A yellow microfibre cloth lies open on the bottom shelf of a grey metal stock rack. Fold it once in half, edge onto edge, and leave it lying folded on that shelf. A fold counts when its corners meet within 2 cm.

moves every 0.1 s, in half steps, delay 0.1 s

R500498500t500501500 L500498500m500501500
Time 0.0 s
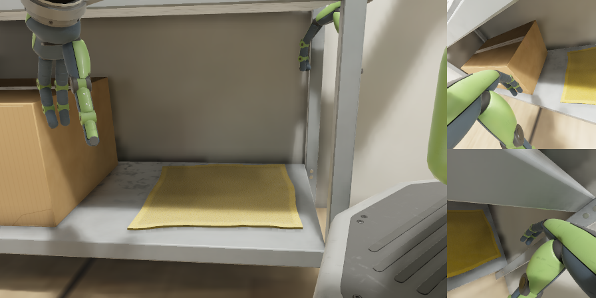C518 R557520464500600500437500578118t515472641i523610644m506610644e624383437 L449528377500600500563500422118t515527641i523390644m506390644e477385319

R502518486499494503500t500506502i500494500m500494500 L502506504500502500500t500495502i500506500m500506500
R504550463498486505500t500511502i500488500m500488500 L503516512500508500500t500489502i500512500m500512500
R505582440497478508500t500511504i500488500m500488500 L508528521500514500500t500489502i500512500m500512500
R502602424495470509500t500512501i500488500m500488500 L509536529500518500500t500491503i500512500m500512500
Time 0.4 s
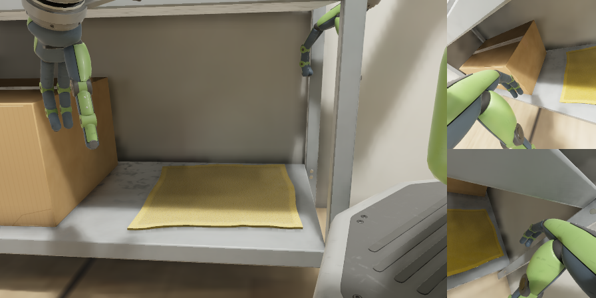C518 R558526459498600499433499574103t515482644i523599644m506600644e625388442 L450530378500600500560500420102t515518643i523401644m506401644e475387320

R496608418494464512500t500510500i500488500m500488500 L510544535501522502500t500490500i500512500m500512500
R490608414493460512500t500506498i500488500m500488500 L512550539501524502500i500512500m500512500
R482604416491458513500t500505499i500488500m500488500e510630577 L512556543501526502500t500495498i500512500m500512500
R474596417488456512500t500505501i500488500m500488500e509628566 L511560548500528500500t500496500i500512500m500512500
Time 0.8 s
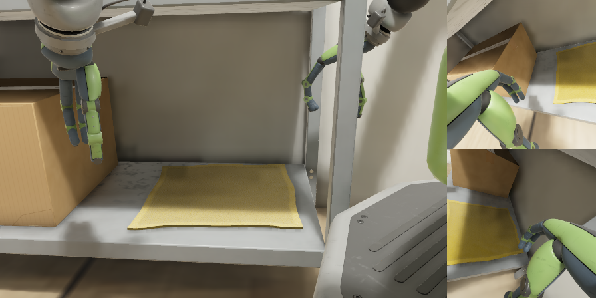C518 R556544446493600495419498559080t515490646i523585644m506585644e625407455 L451538384500600500550500413079t515510646i523415644m506415644e470395324

R468584422487454510500t500507499i500488500m500488500 L512564549500530500500t500493499i500512500m500512500
R460572428487452510500t500508499i500488500m500488500 L512566549502532499500t500490499i500512500m500512500
R455560433486452509500t500506500i500489500m500489500 L513568551502532499500t500493501i500511500m500511500
R449550440487454506500t500509501i500495500m500495500 L513568551502532499500t500491501i500505500m500505500
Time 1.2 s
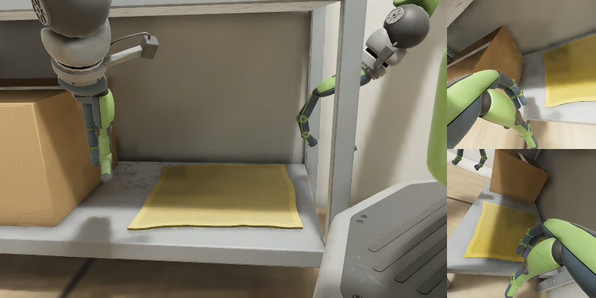C518 R550557434491599486407496536056t515498645i523569644m506570644e624424462 L453549392500600500534500406056t515502645i523431644m506431644e464406328

R448542445486456504500t500512502i500497500m500496500 L512568554500532500500t500488502i500503500m500504500
R447536448487458502500t500512501 L513566551500532500500t500488501
R447534450489460501500t500501500m500499500 L512564549500530500500t500493501m500501500
R450532451491462500500t500507501i499493498m500496499 L511562546502528499500t500494501i499506499m500503499
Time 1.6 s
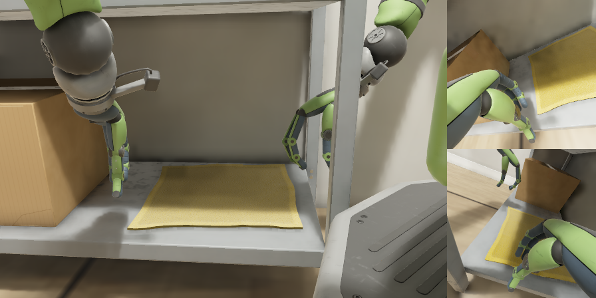C518 R542563424494597477401497513041t515511646i523566644m506566644e619434464 L455560401500600499517499401040t515489646i523434644m506434644e459419332

R455532451491466500500t500503500i500499500m500499500 L510558544502526499500t500498500i500501500m501500500
R458534453492470497500t500505500 L508552540502524499500t500497500i500502499m500501499
R465534455492474497500i500501500m500501500 L506546537500522500500t500488501i500505498m500503499
R471534458494476496500t500502500i500501500m500501500 L506540532500520500500t500498500i500498500m500499500
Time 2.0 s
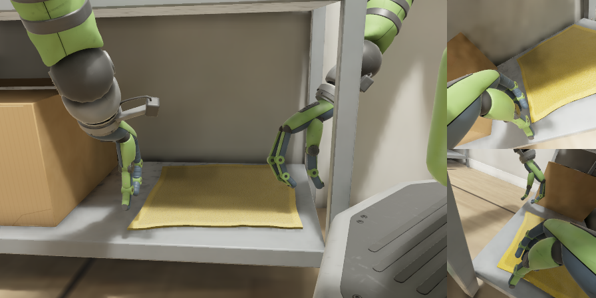C518 R535569417500596472400498495035t515515646i523565644m506565644e612442464 L457569408500600500503500400032t515484647i523438643m506436643e455432332

R480528467496482497500i500501500 L504530522500514500500m500498501
hold
hold
hold
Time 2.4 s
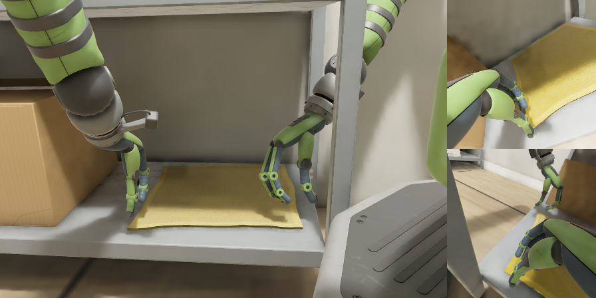C518 R533572412503596471401500487035t516516647i523565644m506566644e608446464 L457572410500600500497500400035t515484647i523434643m506434644e454438332

hold
R499506498 L502508499
R499516498 L502516499
R501532497 L503532496500502500500
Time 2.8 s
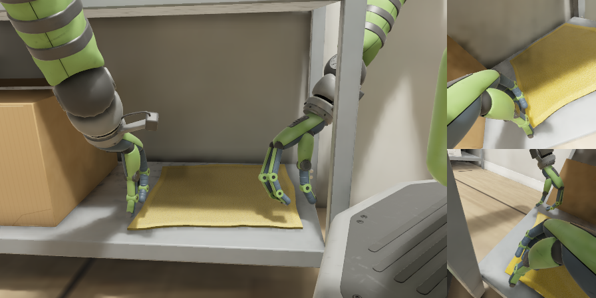C518 R533573412503596471401499487035t516516647i523565644m506566644e608447464 L457574410500600500497500400035t515484647i523434643m506434644e454439332

R501542497 L501542497
R501544497 L501544497
R499538498 L502538499
R500526500 L499524498
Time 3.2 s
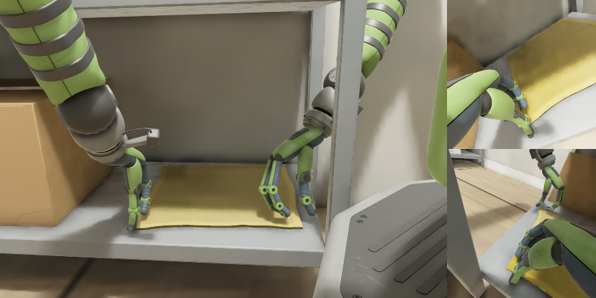C518 R533580412503596471401500487035t515516647i523565644m506566644e607453464 L457580410501600500496500400035t515484647i523434643m506434644e453445333

hold
hold
hold
R497502499t499503500i500498500m500498500 L501502502t500497500i500502500m500503500
R495504498t499505500i500496500m500495500 L501504506t500495500i500504500m500505500
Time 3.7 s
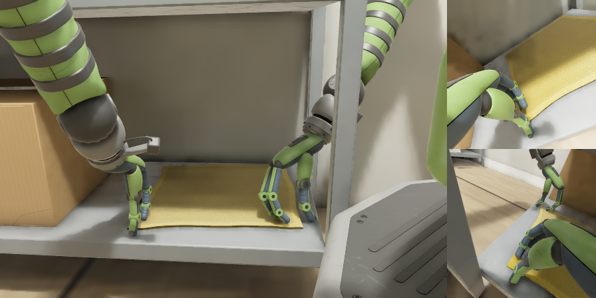C518 R533582412503596471401499487035t515516647i523565644m506566643e607455464 L457582410501600500496500400035t515484647i523434643m506434644e453447333

R491504500t500505500i500496500 L502504508m500505500
R491502500t500505500i500496500m500496501 L502504508t500495500i500504500m500505500
R492502497t500505500i500496500m500496501 L502502508t500495500i500504501m500505500
R492502497t500505500i500496500m500497501 L502502508t500495500
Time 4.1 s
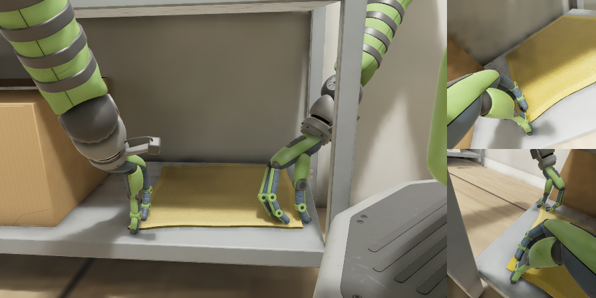C518 R531582412503596471401499487023t515522647i523561644m506559643e606456463 L457582411500600500496500400024t515479647i523440643m506441643e453447334

R492502497t500505500i500496500m500496501 L502502508t500495500i500504501m500504501
R492502497t500505500i500496500m500496501 L502504508t500495499i500504500m500504500
R492502497t500505500i500496500m500497501 L502504508t500495499i500504500m500504500
R492502497i500495500m500496501 L502504508t500495499i500504500m500505500
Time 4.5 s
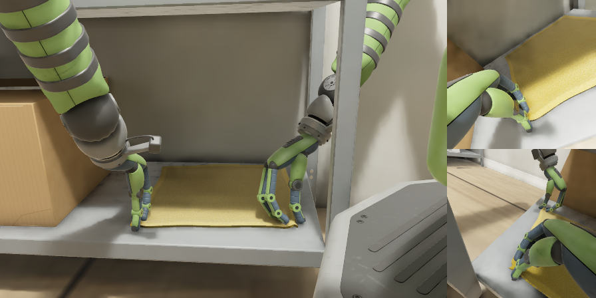C518 R530582412503596471401499487012t515527647i523555644m506553643e605456463 L457582413501600500496500400012t515473646i523446643m506446643e453448334

R492502497t500504499i500495500m500497501 L502502508t499495500i500504501
R492502497t500504499i500495500m500497501 L502502508t499495500i500503501m500504501
R495502498t500504499i500495500m500497501 L501502506t500495499i500504500m500504500
R497500499t500505499i500495500m500497501 L500502504i501504500m500505500
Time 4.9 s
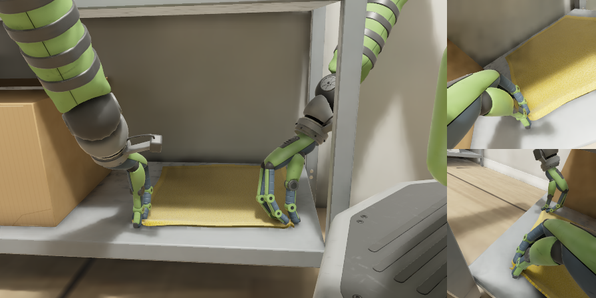C518 R528582411503596471401499487003t515531646i523550644m506548643e603456462 L458582414501600500496500400003t515469646i523451644m506451644e454448335

R500492504501502502500t500501500i500494500m500497501 L501494506504500498500t501500500i501504500m500505500
R501482511501504502500i500493499m500501501 L502484513507500497500t500499500i500499500m500501500
R502466523504508503500i499493499 L502468523514502496500t500492500i499503499m500502499
R504450536506510504500t500506500i499497498m500498499 L502450537517502494500t500485499i498506497m499503497
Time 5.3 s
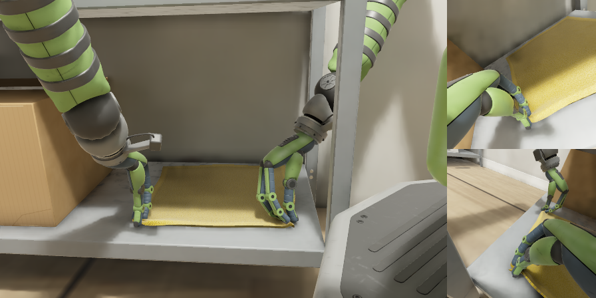C518 R528581412502596471401499489000t515531646i524544644m506548644e604454463 L458581416502600502496502400003t515471646i523452644m506453644e453449333

R506440546507512506500t500512499i498496497m500495498 L499440545521502492500t501482499i498509496m499505497
R505442548507512506500t501517498i497493495m500494497 L500438547521502492500
R504458536506510504500m500495498 L498454534
Rt502514499i498491496m499495498
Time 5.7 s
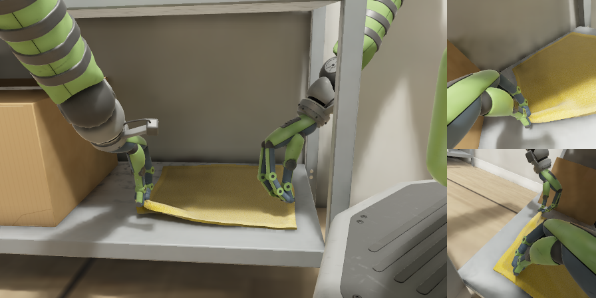C518 R528572420498597475400496495000t514536646i523544643m506545643e608445464 L458572423505599512495512401000t515468646i523454643m506452644e450452325

R501488506t502514499i498490496
Ri498492496 L501496502502500499500
Rm500495498
hold
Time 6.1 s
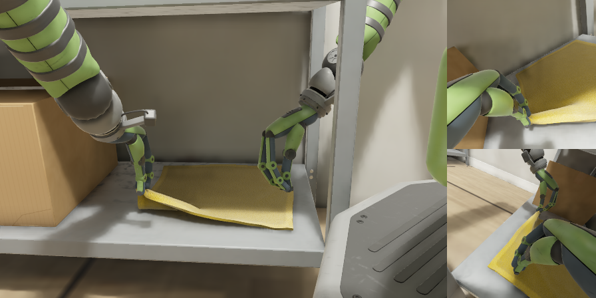C518 R528570421497597476400496497000t514537646i523543643m505545643e608443463 L458570425506599514495515401000t514468646i523454643m506452644e449452324

Rt502510499i498494497m500496498
R499500494498500501500t501502500i500501499m500502499
R500500487493502499500t500488501i501513501m500510500
R500502480488506499500t500479501i502518501m500515501
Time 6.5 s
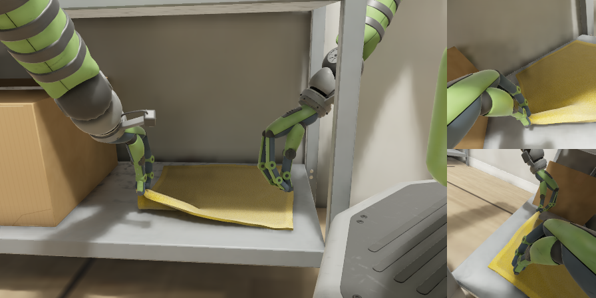C518 R528570420497597475400496497000t514535646i524547643m506548643e609444464 L458570425506599514495515401000t514468646i523454643m506452644e449452324

R500504476485508496500t500480500i501519500m500516500
R498508472482510495500i499512500m500513500
R497512470480512494500m500507500
R498520472478514495500t501499500i499501500
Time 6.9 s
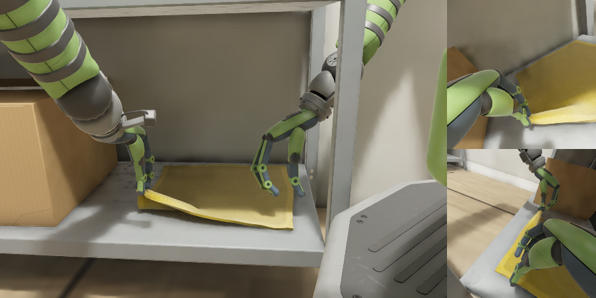C518 R528571416498594466400499502034t514517646i524566644m506566643e609447464 L458570425506599514495515401000t514468646i523454643m506452644e449452324

R499526474478514495500
R499530478483510497500
R498534481488506499500
R500534487 L500498500
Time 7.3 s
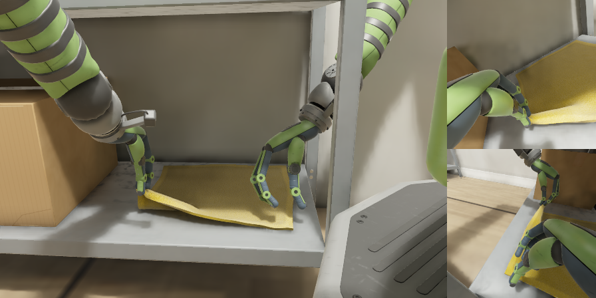C518 R528576412498590457400501508035t515516647i523566644m506566644e611456465 L458570425506599514495515401000t514468646i523454643m506452644e449452324

R501534488497502499500
R500530496
R501526497
hold
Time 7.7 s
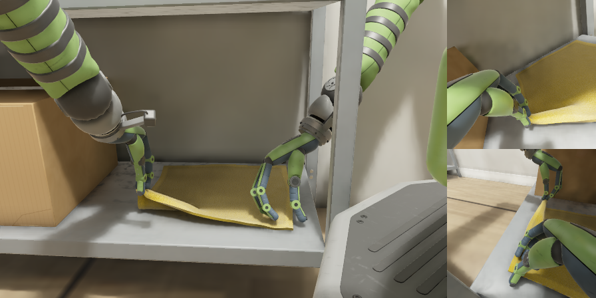C518 R528581410498590456400502509035t515516647i523566644m506566644e611461465 L458570425506599514495515401000t514468646i523454643m506452644e449453324

hold
R502504499
hold
Rm500501501
hold
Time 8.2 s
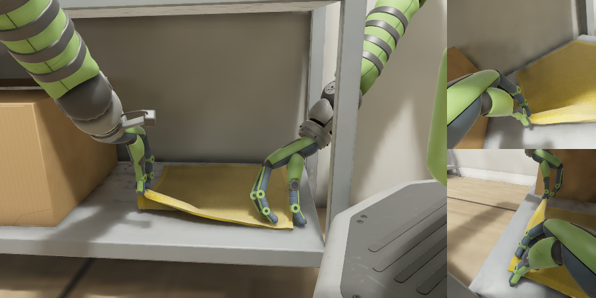C518 R528582410497590456400501509034t515516647i523566644m506565643e611462465 L458570425506599514495515401000t514468646i523454643m506452644e449453324

R502502499500500500500t500503500i500497500m500499501
R502504499501502506500t500505500i500495500m500497501
R499504498501504511500t500505500i500495500m500496501
R497504499501506511500t500505500i500495500m500496501
R496504500502506508500t500505500i500495500m500496501
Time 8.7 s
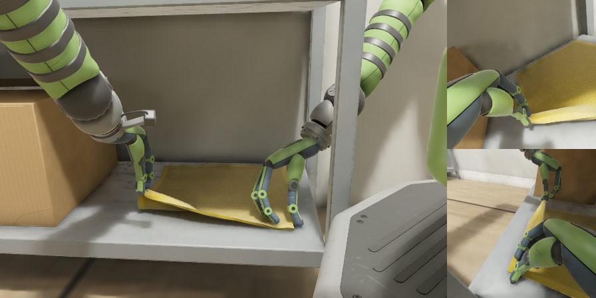C518 R527582410492590456401497511024t515522647i523560644m506561643e615466465 L458570425506599514495515401000t514468646i523454643m506452644e449453324

R496502500502504508500t500505500i500495500m500496501
R496502500501504506500t500505500i500495500m500496501
R496502500501504506500t500505500i500495500m500496501
R494502501501504506500t500504500i500495500m500496501
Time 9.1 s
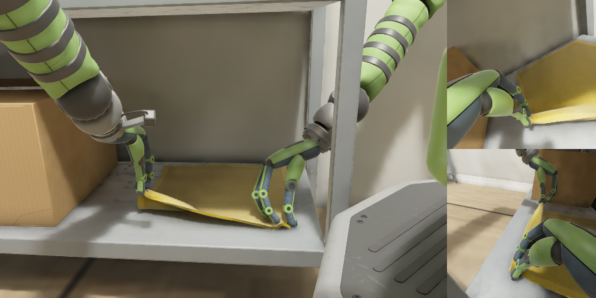C518 R526582410488589457401493513012t515527647i523554644m507555643e618469465 L458570425506599514495515401000t514468646i523454643m506452644e449453324

R494502501501504506500t500504500i500495500m500496501
R494502501t500504500i500495500m500496501
R494502501500502504500i500494500m499496501
R494500501i500494500m499496501
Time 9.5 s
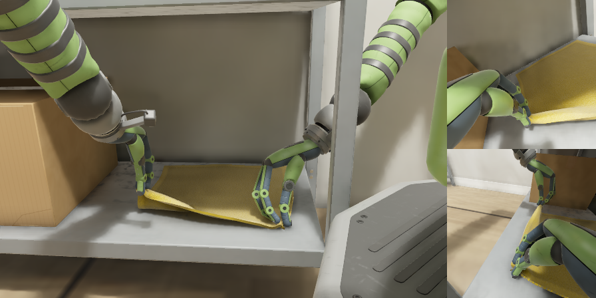C518 R524582411484589457402490515004t516530647i524548644m506550643e620471465 L458570425506599514495515401000t514468646i523454643m506452644e449453324

Rt499503500i499494500m500496501
R498500501501502502500t499503499i499494499m500496500
R501494506503502501500t499499499m500495500
R503484512505504502500t500505500i499496498m500499500
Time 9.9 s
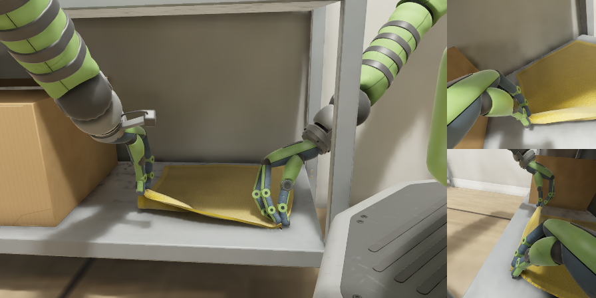C518 R524582411483589458402489516001t515529646i523543644m506546644e620472465 L458570425506599514495515401000t514468646i523454643m506452644e449453324

R506466526509506500500t500512499i498493496m500497498
R508450536512508501500t501517499i497491496m500496497
R511440546513508500500e509424509
R511440546513508500500t501515499m499493497
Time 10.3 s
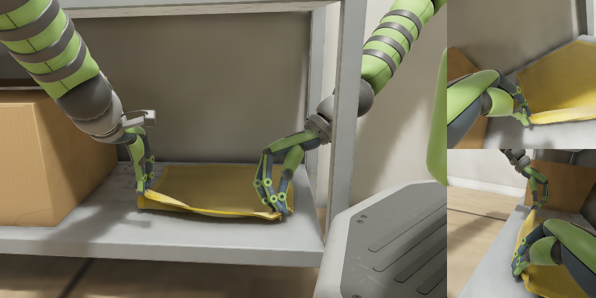C518 R525575416481591464403487519000t515531646i523540643m507547644e621463467 L458570425506599514495515401000t514468646i523454643m506452644e449453324

R508456536
R503474521t501515499
Ri497492496
hold
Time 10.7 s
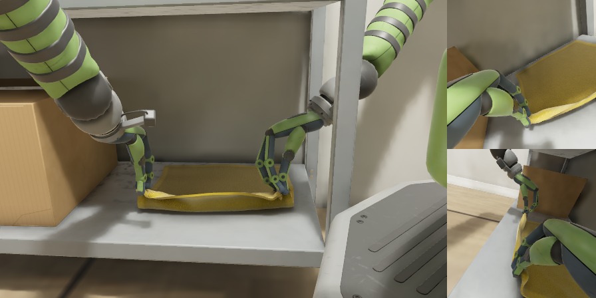C518 R525570421480593467403487520000t514532646i523540643m506547644e622456467 L458570425506599514495515401000t514468646i523454643m506452644e449453324

hold
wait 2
R503488512504502500500 L502488513504500498500
R507476523507504501500 L502476528510500498500
R510462540510506502500 L503464543514500496500
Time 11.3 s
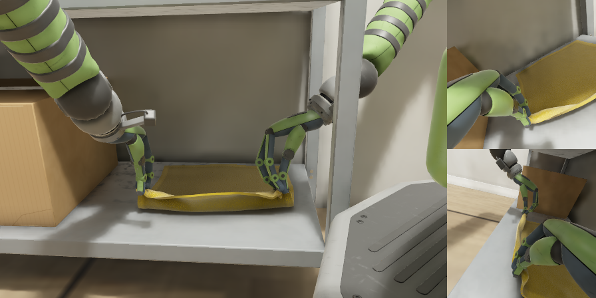C518 R526569422480593468403487521000t514532646i522539643m506547644e622454467 L458570426507599515495515401000t514468646i523454643m506452644e449453323

R511456550512508501500 L503456554515500495500
R512452563513510500500 L501454564517500494500
R514452571516510501500 L502452574519498493500
R516458581518510500500 L504458582519498493500
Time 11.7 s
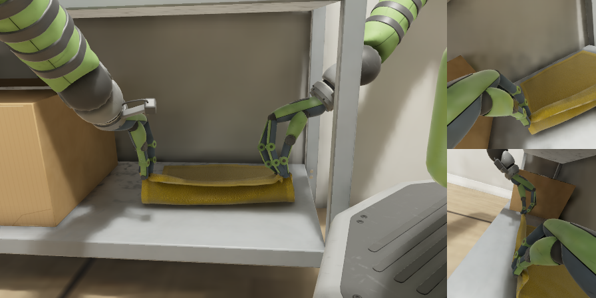C518 R527563430479595475404485524000t514532646i522539643m506547644e625445467 L458563435510597523496524403000t514467646i523454643m506452644e449459322

R518464589521510501500 L502464592520496495500
R519476593521512501500 L503478596518494496500
R519488597521512501500 L505490599518492496500
R516506594521512501500 L505506599514492498500
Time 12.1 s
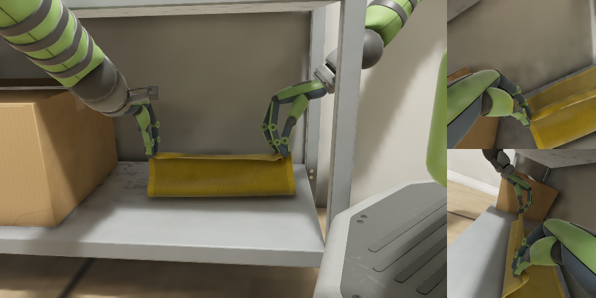C518 R530558445477596487406481528000t514532646i522540643m506547644e628438466 L459558450512594533499533406000t514467646i523454643m506452644e451467327

R510520592521510501500 L504520598513490500500
R506536583521510501500t502515499 L505536590510490502500
R505546575521510501500e496548506 L505546582508488503500
R503556563518508500500e499556507 L505554571506488504500
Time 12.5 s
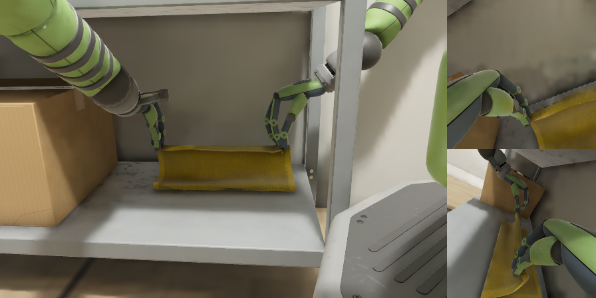C518 R531561460476597499408477531000t514532646i522540644m506548645e629442467 L460562466511591539503539408000t514467646i523454643m506452645e458479338

R505560553518508500500e494562505 L504560560504488505500
R504562540516508501500 L504560547503490505500
R502558532514506502500 L504558536500490504500
R502550523512504501500 L502550528500490504500
